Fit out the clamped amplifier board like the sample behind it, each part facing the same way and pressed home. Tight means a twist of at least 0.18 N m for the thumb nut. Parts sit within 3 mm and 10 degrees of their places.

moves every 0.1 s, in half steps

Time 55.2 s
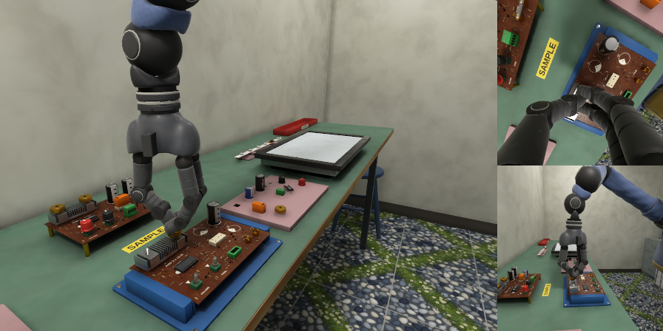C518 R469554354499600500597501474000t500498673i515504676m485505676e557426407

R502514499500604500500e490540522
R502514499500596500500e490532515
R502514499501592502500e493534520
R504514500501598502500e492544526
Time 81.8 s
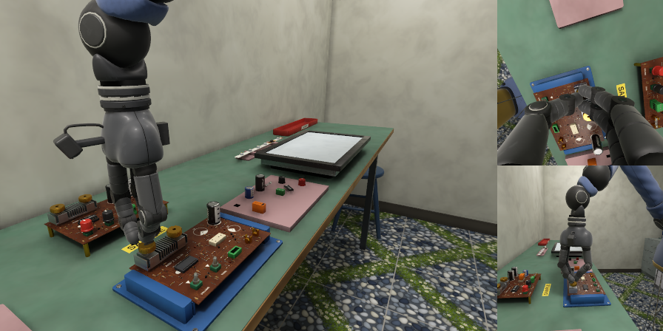C518 R463551341500600500438500578000t500494675i515506678m485507678e556405372

R503496501
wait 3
R502498499
hold
hold
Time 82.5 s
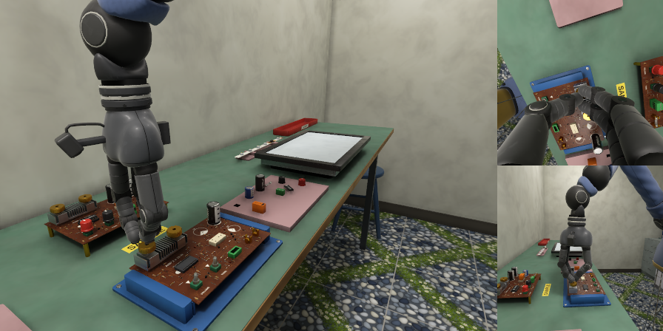C518 R463551342500600500438500578000t500494675i515506678m485507678e557405372

R502508499e491516520
R502520499e486526527
R502522499e485528525
R501516497500508500500t500501500e488526523
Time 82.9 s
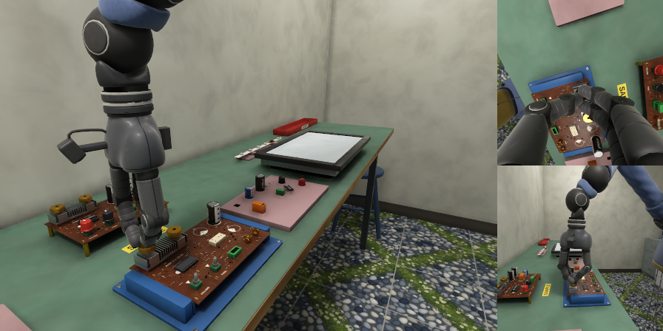C518 R463553342500600500438500579000t500494675i515506677m485507677e555407376

R501516497500544500500t500512495i500490496m500490496e486536534
R500516496500586500500t500524486i500481490m500481490e483546545
R498516497501608502500t500530481i500475487m500476487e480554549
R497516495501614502500t500526484i500479489m500479489e481554546
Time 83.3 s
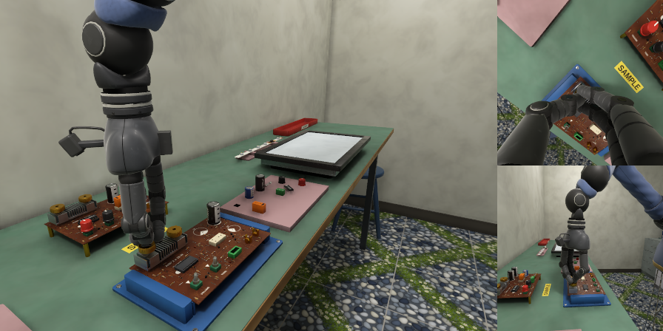C518 R463553342500600500494500600000t500497674i515504676m485505676e553414384

R497514495499614503500t500522487i500482491m500482491e482554544
R497514495499614503500t500518490i500485493m500485493
R495514496498612501500t500515493i500488495m500488495
R495514496500612500500t500511495i500490496m500491496
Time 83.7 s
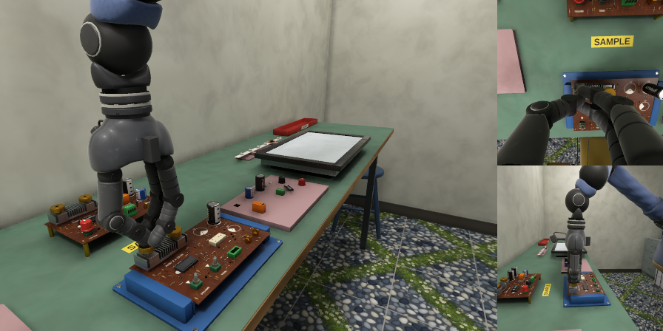C518 R462553342500600500568500573000t500498674i515504676m485505676e551423393

R496514498501608502500t500508496i500493497m500493497
R497514499501602502500t500504499i500496499m500496499
R498514501499594503500t500501500i500498500m500499500e488546526
R498514501500594500500e492530514
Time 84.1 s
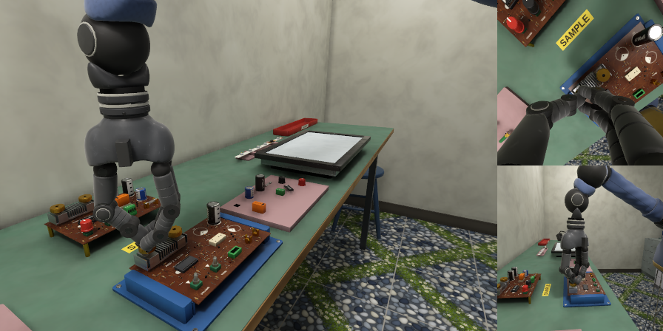C518 R462553342500600500599500511000t500497674i515505676m485506677e549432399

R499514503500600500500t500501500m500498500e489534513
R501514502501606502500i500497499m500497499e489544521
R501514502501608502500t500503499i500496499m500496499e489550525
R502514503501606502500t500504499e489550525
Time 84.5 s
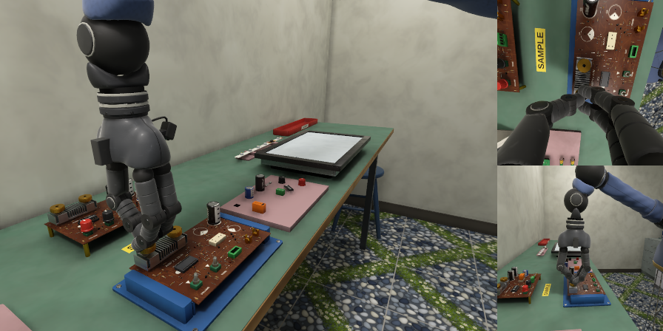C518 R462553343500600500580500441000t500497674i515505676m485506677e548438402

R504514502500606500500t500505498i500495498m500495498e490548522
R505514501500604500500i500494498
R505514501501604502500t500506497m500494498
R507514500501606502500i500493498m500493498
